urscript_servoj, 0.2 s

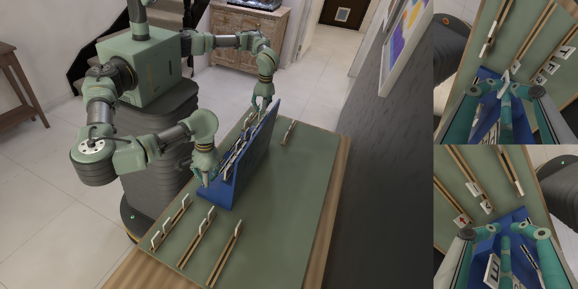R joints 91 50 -91 119 -127 106 95, 443 -230 155, 6 1 -100, -50 86 -2, 20, tips 0 -18 146, 16 9 146, -15 9 147. L joints 85 53 -83 116 -132 114 85, 457 258 162, 6 1 -100, 50 87 4, 2, tips 0 7 145, 11 -7 146, -6 -3 145. Torso joints 370. Base. Camera 704 -700 804, -33 67 -67, 88 48 4
servoj([1.5805, 0.8810, -1.5873, 2.0787, -2.2132, 1.8556, 1.6549]) # right
rq_move(220) # right
set_thumb([0.000, -0.018, 0.146]) # right
set_index([0.016, 0.009, 0.146]) # right
set_middle([-0.015, 0.009, 0.147]) # right
servoj([1.4887, 0.9196, -1.4400, 2.0208, -2.3064, 1.9900, 1.4837]) # left
rq_move(252) # left
set_thumb([0.000, 0.007, 0.145]) # left
set_index([0.011, -0.007, 0.146]) # left
set_middle([-0.006, -0.003, 0.145]) # left
set_torso([0.370])
set_base([0.000, 0.000, 0.0000])

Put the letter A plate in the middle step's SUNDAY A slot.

servoj([1.5355, 0.9337, -1.6193, 1.9488, -2.2226, 1.7848, 1.5141]) # right
set_thumb([0.000, -0.019, 0.146]) # right
set_index([0.015, 0.009, 0.146]) # right
servoj([1.4869, 0.7771, -1.4159, 2.1144, -2.3266, 2.0574, 1.6799]) # left
rq_move(254) # left
set_thumb([0.000, -0.004, 0.139]) # left
set_index([-0.006, 0.003, 0.136]) # left
set_middle([0.008, 0.005, 0.136]) # left
set_base([0.000, 0.000, -0.0002])
